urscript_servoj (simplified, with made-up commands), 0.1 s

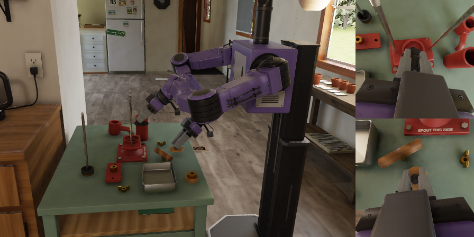R joints 81 15 58 122 -133 -95 141, 386 31 55, 68 20 -71, 29 -96 0, 18. L joints 74 33 91 115 -122 -90 104, 536 21 171, 69 -14 -71, -20 -98 0, 18. Torso joints 729. Base. Camera 453 1287 616, -5 -94 -33, -100 5 2
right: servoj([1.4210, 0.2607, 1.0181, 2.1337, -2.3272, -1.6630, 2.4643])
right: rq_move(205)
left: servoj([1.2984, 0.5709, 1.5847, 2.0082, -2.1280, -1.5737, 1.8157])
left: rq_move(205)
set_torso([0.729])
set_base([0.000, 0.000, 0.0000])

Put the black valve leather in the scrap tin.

right: servoj([1.4204, 0.2594, 1.0187, 2.1334, -2.3256, -1.6656, 2.4652])
right: rq_move(255)
left: servoj([1.2928, 0.8675, 1.5738, 2.2106, -2.1754, -1.2971, 1.5089])
left: rq_move(254)
set_base([0.000, 0.000, -0.0002])
